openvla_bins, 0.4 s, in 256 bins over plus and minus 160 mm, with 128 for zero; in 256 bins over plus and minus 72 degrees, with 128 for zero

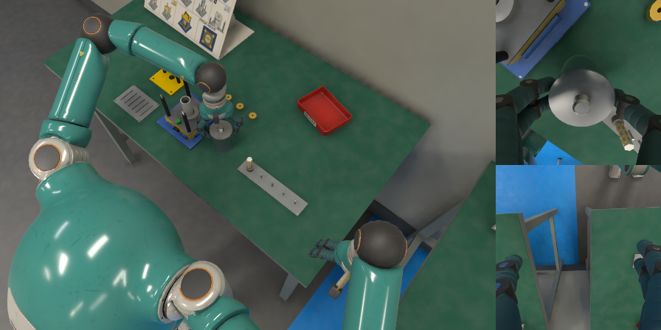R 202 223 739, 2 44 90, -76 -57 30, 126, tips 0 -75 146, 12 74 147, -12 74 147. L -82 -100 1051, 2 46 89, 100 -5 0, 60, tips 0 44 145, 12 -33 147, -12 -33 146. Base. Camera 968, -2 -46 -89

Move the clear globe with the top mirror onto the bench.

128 128 128 128 128 128 255 128 128 128 128 128 128 128 128 128 128 128 127 128 128 127 124 128 144 130 128 114 130 128 114 130 128 128 128
